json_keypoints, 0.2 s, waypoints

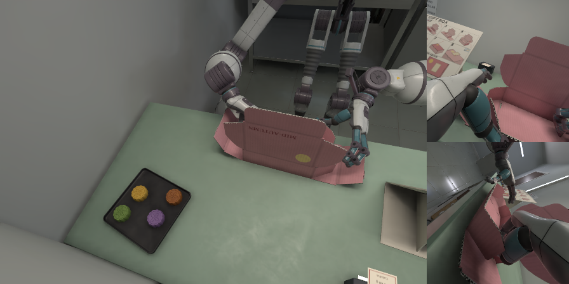R 789 -249 915, 60 9 -80, 9 98 18, 0, tips 24 53 150, 31 71 154, 6 70 154. L 742 -10 937, 52 -66 -55, -85 -47 -24, 119, tips 21 45 130, 30 -160 131, 6 -161 131. Base. Camera 1261 -119 1654, -49 -29 -82, -32 94 -14
{"right": {"points": [717.6, -259.9, 1010.8, 788.2, -258.6, 913.3, 790.0, -239.0, 916.9], "thumb": [23.7, 53.4, 149.8], "index": [31.3, 70.6, 153.8], "middle": [6.1, 69.7, 153.6]}, "left": {"points": [679.7, 68.2, 1002.6, 682.6, -43.2, 920.1, 800.8, 22.3, 952.9], "thumb": [21.3, 44.6, 129.8], "index": [29.8, -159.6, 130.7], "middle": [5.8, -160.7, 131.1]}, "base": [0.0, 0.0, 0.000]}

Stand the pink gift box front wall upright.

{"right": {"points": [719.7, -259.9, 999.7, 789.1, -258.8, 901.3, 790.9, -239.1, 904.8], "thumb": [24.7, 71.3, 142.8], "index": [29.3, 54.5, 147.8], "middle": [6.1, 62.7, 150.6]}, "left": {"points": [704.1, 70.5, 996.4, 701.3, -41.6, 914.8, 821.9, 22.1, 941.6], "thumb": [21.1, 44.3, 130.0], "middle": [5.8, -160.7, 131.2]}}
